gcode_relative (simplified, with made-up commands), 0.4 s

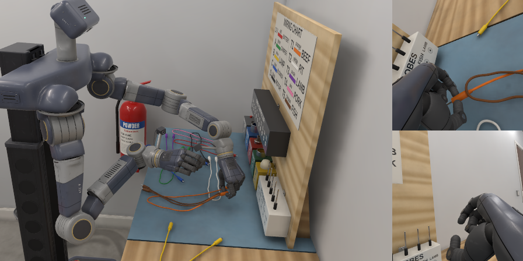R 501 -154 208, 94 -4 -35, 22 -69 69, 11, tips 17 29 106, 18 66 108, 6 43 74, -10 40 66, -21 39 60. L 591 -65 43, 0 1 -100, -47 88 0, 0, tips 18 -36 105, 19 -57 107, 7 -45 62, -10 -42 56, -22 -41 51. Base. Camera 468 -1156 786, 0 91 -41, 100 3 7

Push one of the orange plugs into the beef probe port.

T1 G91 G1 X-0.1 Y1.0 Z-0.2 A0.0 B0.0 C0.0 S11.0
T2 G91 G1 X-17.6 Y17.1 Z72.2 A1.0 B0.5 C-2.0 S0.6
